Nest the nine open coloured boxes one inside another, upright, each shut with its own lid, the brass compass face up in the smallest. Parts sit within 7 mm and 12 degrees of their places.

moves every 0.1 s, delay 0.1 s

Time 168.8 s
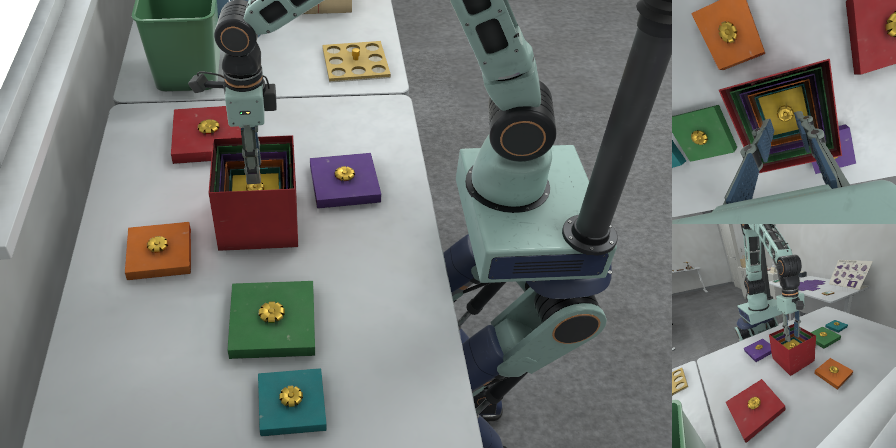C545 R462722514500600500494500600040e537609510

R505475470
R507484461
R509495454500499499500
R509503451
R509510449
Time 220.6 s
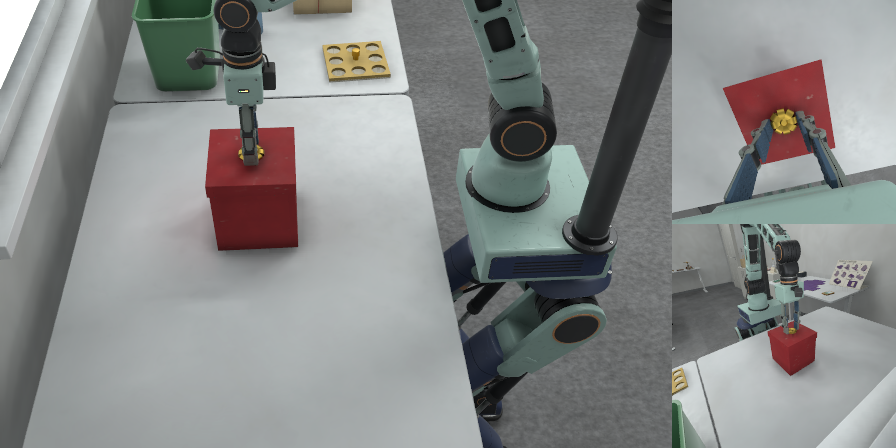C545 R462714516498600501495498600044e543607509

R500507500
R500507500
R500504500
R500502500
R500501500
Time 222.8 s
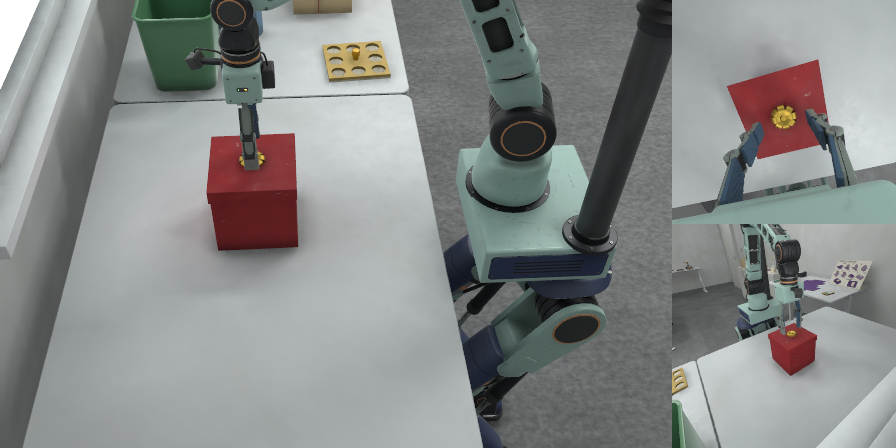C545 R462711516500600500495500600075e543607509

R527461497
R534466497
R537475497
R533485497
R527490498
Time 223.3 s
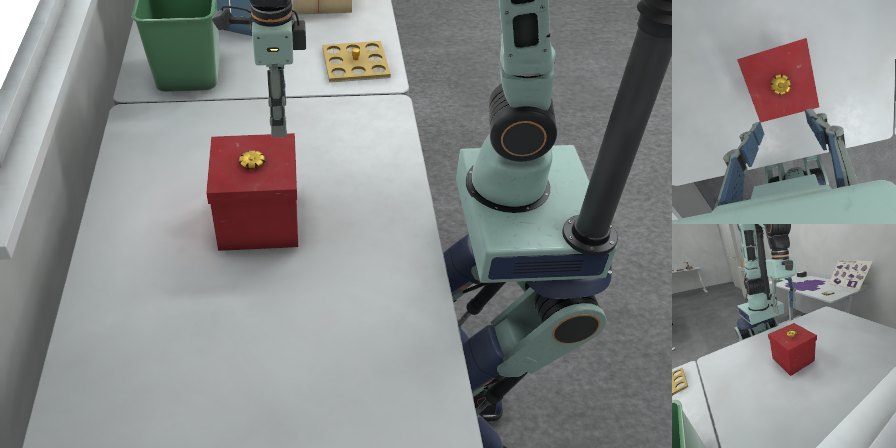C545 R477693515499600501495499600075e562601507

R519495498
R512498499
R505499499
hold
R500500500
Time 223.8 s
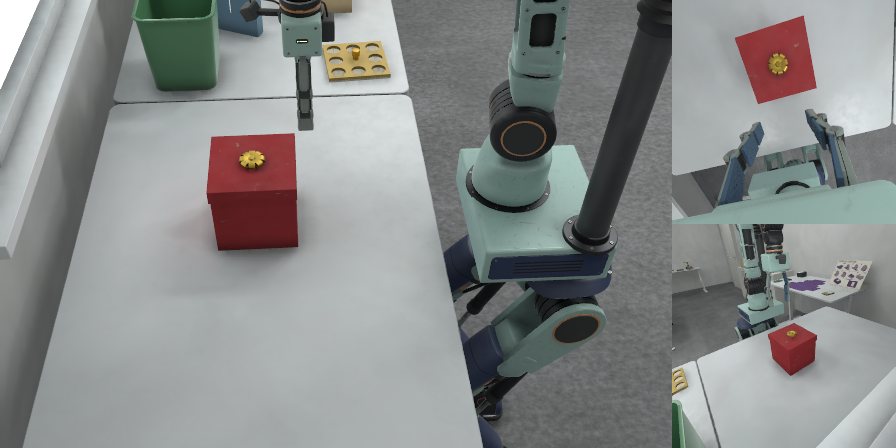C545 R487690514500600501495499600075e572600506

hold
hold
hold
hold
hold
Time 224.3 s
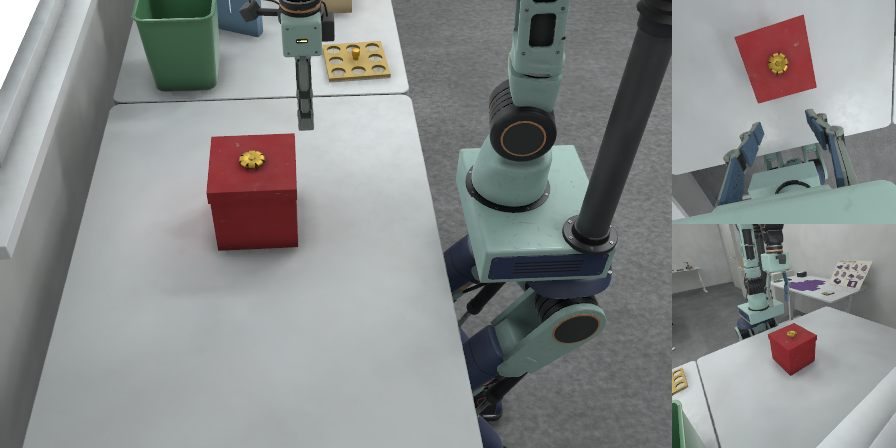C545 R487690514500600501495499600075e571600506

hold
hold
hold
hold
hold
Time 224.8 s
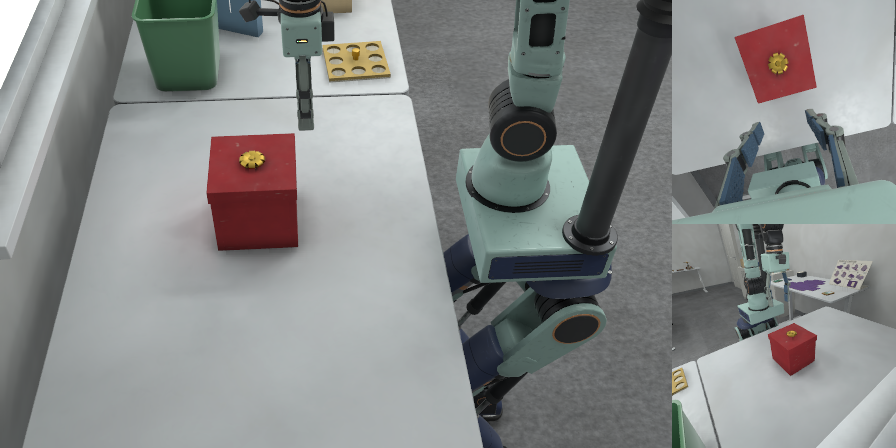C545 R487690514500600501495499600075e571600506

done
